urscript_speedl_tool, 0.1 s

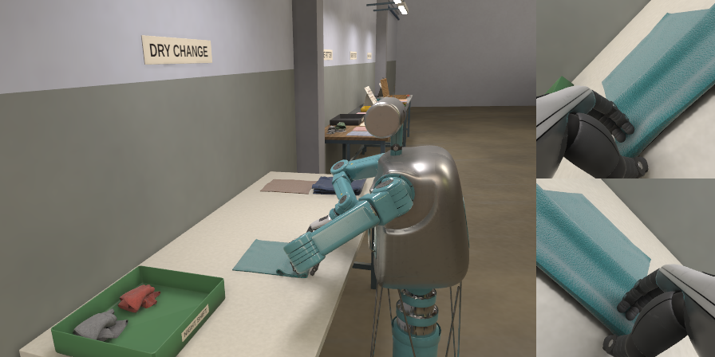R 167 719 1569, -12 99 4, -94 -12 31, 33, tips 15 23 124, 21 71 125, 4 70 125. L 101 720 1360, -12 99 3, 94 12 -31, 33, tips 15 -23 124, 21 -71 126, 4 -70 125. Base. Camera 1539, -1 26 96, 100 5 0

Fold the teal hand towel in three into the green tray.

speedl(in_tool([0.000, 0.000, 0.000, 0.00, 0.00, 0.00]), a=5) # right
rq_move(167) # right
set_thumb([0.000, 0.000, 0.000]) # right
set_index([0.000, 0.000, 0.000]) # right
set_middle([0.000, 0.000, 0.000]) # right
speedl(in_tool([0.000, 0.000, 0.000, 0.00, 0.00, 0.00]), a=5) # left
rq_move(167) # left
set_thumb([0.000, 0.000, 0.000]) # left
set_index([0.000, 0.000, 0.000]) # left
set_middle([0.000, 0.000, 0.000]) # left
set_base([0.000, 0.000, 0.00])
